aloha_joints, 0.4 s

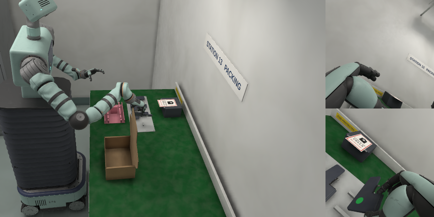R joints 43 45 -35 99 60 -89 78, 559 -209 120, 0 9 -100, 100 -7 0, 24, tips 13 13 104, 13 63 105, 5 37 56. L joints -18 45 -22 102 5 53 70, 332 246 97, 41 -91 4, -82 -38 -42, 81, tips 13 10 103, 18 -89 104, 3 -89 105. Torso joints 283. Base. Camera 336 -1483 1123, 22 77 -59, 97 -20 11
[-0.313, 0.786, -0.387, 1.774, 0.086, 0.917, 1.219, 1.00, 0.013, 0.010, 0.103, 0.018, -0.089, 0.104, 0.003, -0.089, 0.105, 0.758, 0.785, -0.618, 1.733, 1.055, -1.551, 1.359, 0.30, 0.013, 0.013, 0.104, 0.013, 0.063, 0.105, 0.005, 0.037, 0.056, 0.283, 0.000, 0.000, 0.000]

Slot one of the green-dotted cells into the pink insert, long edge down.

[-0.314, 0.786, -0.386, 1.775, 0.086, 0.917, 1.218, 1.00, 0.013, 0.010, 0.103, 0.018, -0.089, 0.104, 0.003, -0.089, 0.105, 0.660, 0.818, -0.559, 1.834, 1.082, -1.458, 1.382, 0.12, 0.013, 0.017, 0.104, 0.013, 0.058, 0.104, 0.006, 0.037, 0.056, 0.283, 0.000, 0.000, 0.000]
